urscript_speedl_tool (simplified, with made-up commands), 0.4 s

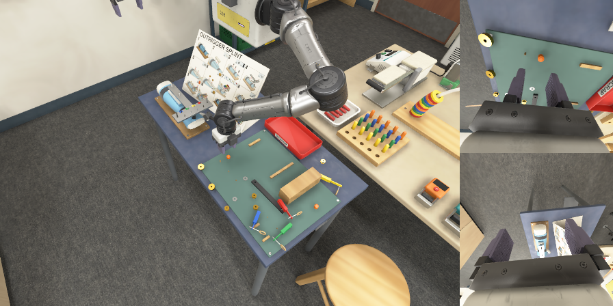R -445 586 1228, 0 100 0, 76 0 64, 94. L -16 834 654, 0 100 0, 82 0 57, 40. Base. Camera 927, 0 80 60, 100 1 0

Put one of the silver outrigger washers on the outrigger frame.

right: speedl(in_tool([0.000, 0.000, 0.000, 0.00, 0.00, 0.00]), a=5)
right: rq_move(0)
left: speedl(in_tool([-0.203, 0.015, 0.085, 0.00, 0.00, 0.00]), a=5)
left: rq_move(147)
set_base([0.000, 0.000, 0.000])
